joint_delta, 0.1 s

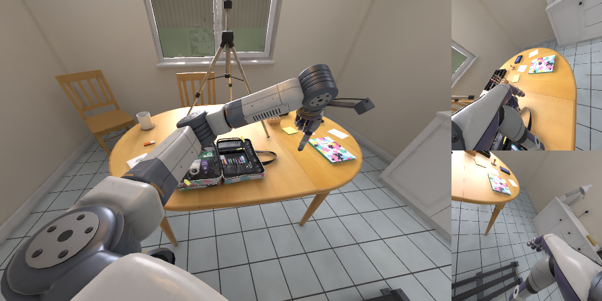R joints 25 89 -13 120 76 -69 32, 477 -408 946, 0 0 -100, 100 0 0, 96, tips 15 -12 123, 21 106 124, 4 106 125, -13 107 122, -28 104 102. L joints 85 24 -63 92 52 -97 56, 629 75 1001, 0 0 -100, -100 0 0, 72, tips 15 12 123, 15 -105 124, 6 -43 76, -10 -40 69, -21 -39 62. Torso joints 579. Base. Head 36 39. Camera 119 50 1301, 63 45 -63, 58 -81 0

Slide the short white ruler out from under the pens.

L500500500500500500500501t500500500i502501501m500500499r500499497l500500498 B500500500 E499500
